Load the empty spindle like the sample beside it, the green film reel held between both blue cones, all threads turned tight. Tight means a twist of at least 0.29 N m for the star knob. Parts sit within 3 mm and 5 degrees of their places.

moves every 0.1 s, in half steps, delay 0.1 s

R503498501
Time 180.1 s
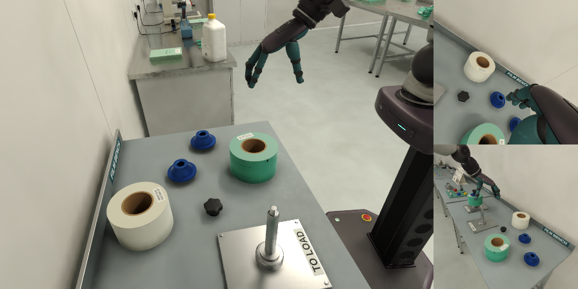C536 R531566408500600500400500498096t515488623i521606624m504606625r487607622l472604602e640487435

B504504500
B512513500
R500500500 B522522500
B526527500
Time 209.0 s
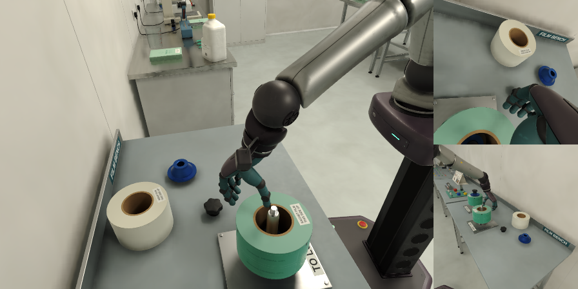C536 R509607355528595485417532545068t515504624i521587626m504587626r487587622l472589609e592511387

R453468570513490502500t500503500
R443488585516488503500
R438506594518486505500
R433522604521482506500t500501500
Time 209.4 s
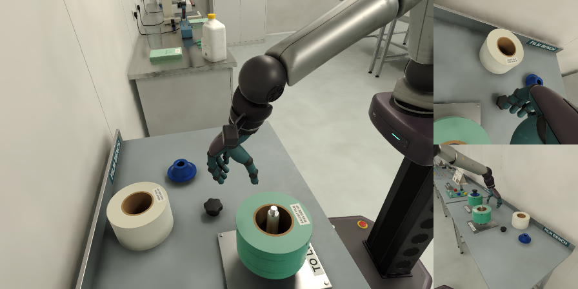C536 R501601366528596493414528543066t515506624i521587626m504587626r487587622l472589609e589512390

R428534609523480507500
R427544612523478507500
R427550612524478509500
R428556609524478509500
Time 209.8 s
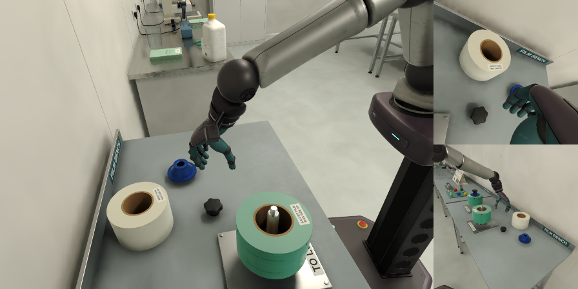C536 R489607384525597509409520536065t515506624i521587626m504587626r487587622l472589609e581517393

R430560609525478511500
R429564607525478511500
R432568608523476512500
R433568606520478510500
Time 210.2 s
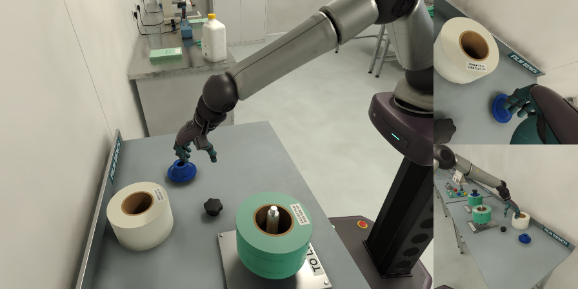C536 R477617402518595524404511527065t515507624i521587626m504587626r487587622l472589609e573525395

R436568601520478510500
R440564593518480511500
R447560584516482510500
R456550571511486509500
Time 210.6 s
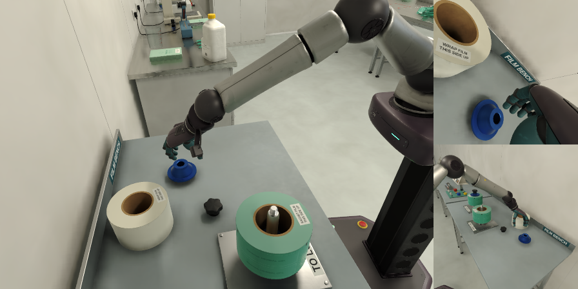C536 R467628418510593537401504516065t515507624i521587626m504587626r487587622l472589609e566534399

R467540559509490508500
R479524538506494504500
hold
hold
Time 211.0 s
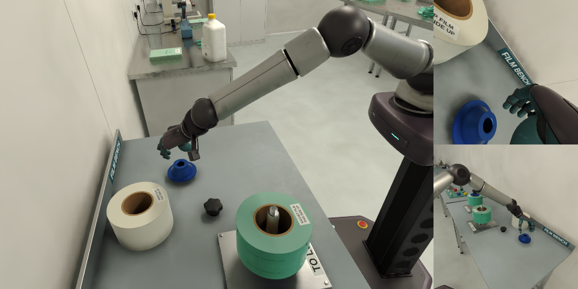C536 R461634427505591541401500510065t515507624i521587626m504587626r487587622l472589609e562540401

hold
hold
Ri500501500m500499500
Rt500496500i499506500m500488496r500494499l500498500
Rt500489500i497512500m501466479r501473490l503481501
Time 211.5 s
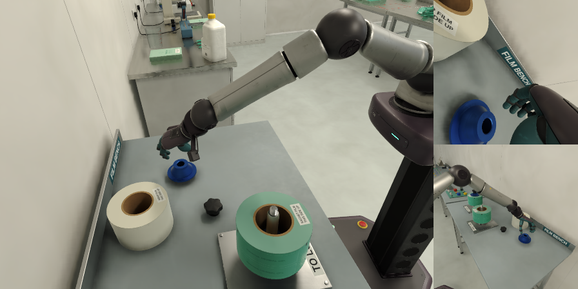C536 R461635427504591542400500510065t515506624i521588626m504584625r487586621l472589609e562540401

Rt500484499i495515499m502461461r502455466l506456487
Rt500485499i496512498m502472459r503462450l506454465
Rr502482457l503473454
Rl500493464
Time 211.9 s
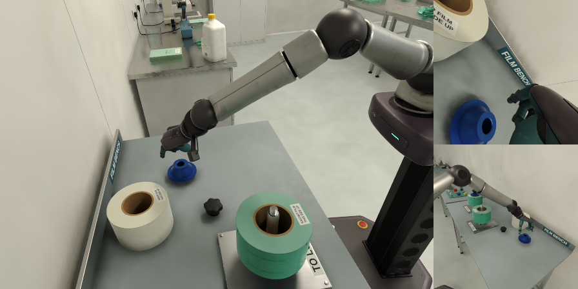C536 R461635427504591542400500510070t515489623i516605624m506544581r490540573l479538577e562540401

Rm500499494r500500494l500501484
Rm500500495r500500498
Rt500502501i500499500l501500498
R501510502t500518502i499489502
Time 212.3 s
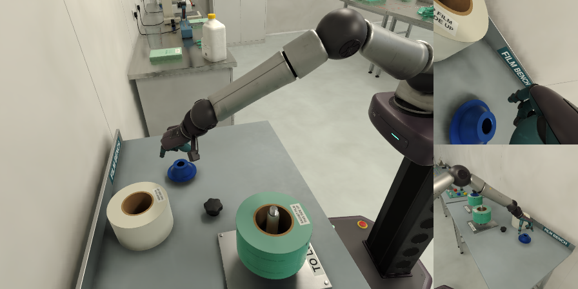C536 R461635427504591542400500510071t515488623i516605624m506544574r490540566l479539561e562540401

R501528502t500517501i499488501
R501542502t500513500i500485500
R503544501t500504500i500494500
R503536501t500507500i500495500
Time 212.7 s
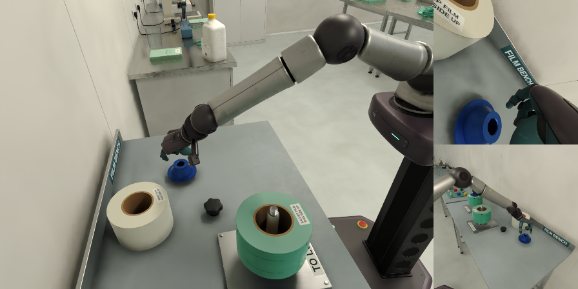C536 R460640427504591542400500510046t515505624i515589625m506544574r490540566l479539560e561544400

R503526503t500508500i500494500
R503514503t500504500i500495500
Rt500504500i500495500
Rt500503500i500495500
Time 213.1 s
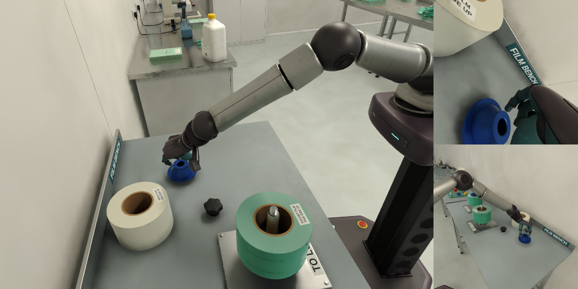C536 R461643427504591542400500510037t515511625i515583625m506544574r490540566l479539560e560546400

R503500501i500495500
Rt500503500i500495500
Rt500503500i500495500
Rt500504500i500495500
Rt500500499i500499500
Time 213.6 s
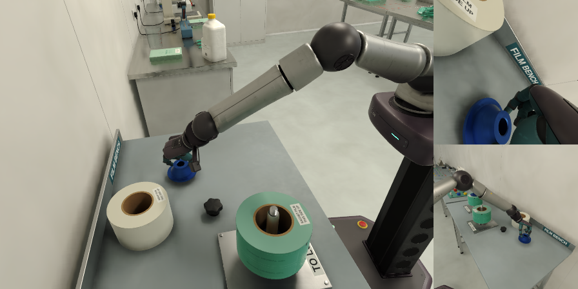C536 R461643427504591542400500510030t515515624i515578625m506544574r490540566l479539560e560546400

Rt501514498i501486498m500500498r500500499l500500498
Rt502527494i503473493m500500497r500500497
Rt503535490i505465489m500500497l501500497
Rm500500497r500500497
Rt503536489i504465488m500500497r500500497l501501497
Rm500500497r500500497
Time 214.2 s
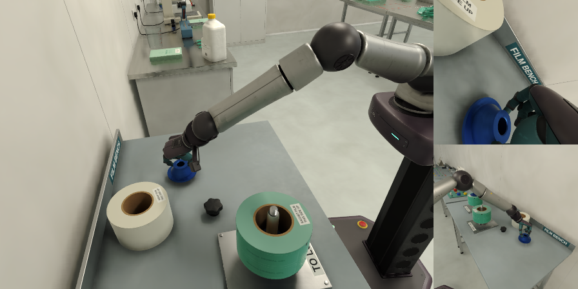C536 R461643428504591542401500510027t515518624i518575625m506544570r490540562l479539557e560546400

Rt504535489m500500497r500500497l500500498
Rm500500497r500500497l500500498
hold
Rm500500497r500501498l500501498
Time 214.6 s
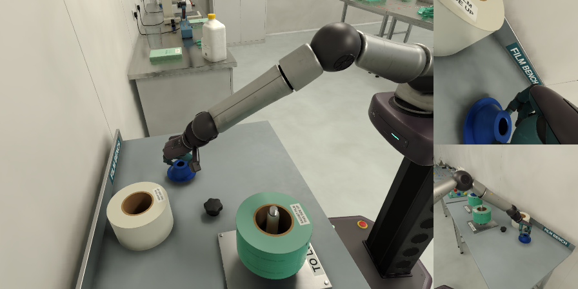C536 R461644427504591542400500510026t515518624i514575625m506544566r490540558l479540553e560546400

R501498504496500501500
R504494511484500501500
R505492522470500503500t503535489m500501498r499501499l500501499
R506490532457500503500
R505490534451500505500
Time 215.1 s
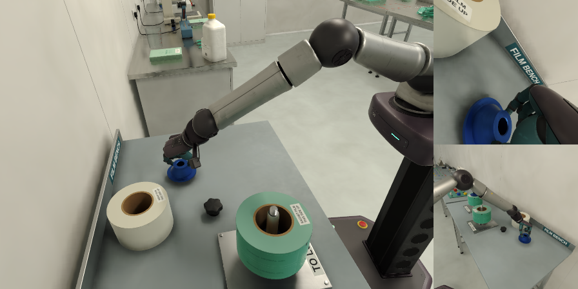C536 R461643429504594533400500510027t515518624i514575625m506544563r490541557l478541552e559542408

R505490536449500504500t502535489r500501499l500501499
R505492534449500504500
R503494537449500506500
R503496535449500506500
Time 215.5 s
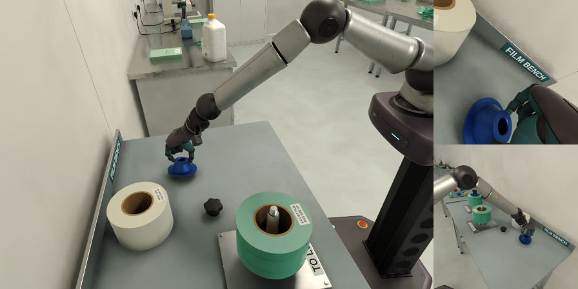C536 R461643433501600506400501510027t515518624i514575625m506545562r490542556l478542551e559537431

R503494535449500506500
R503492535449500504500
R503490537447500505500
R504488539447500506500
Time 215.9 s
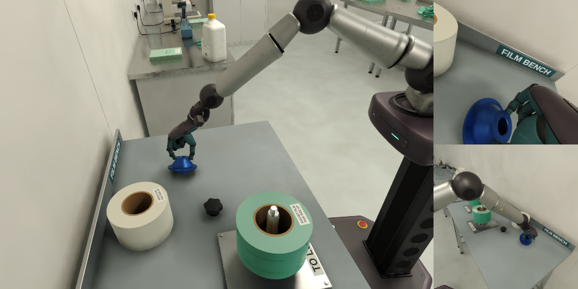C536 R462643437499598479400501510027t515518624i514575625m506545562r490542556l478542551e563542457

R503488537447500506500
R503492537447500506500
R503494537447500506500
R503496537451500505500
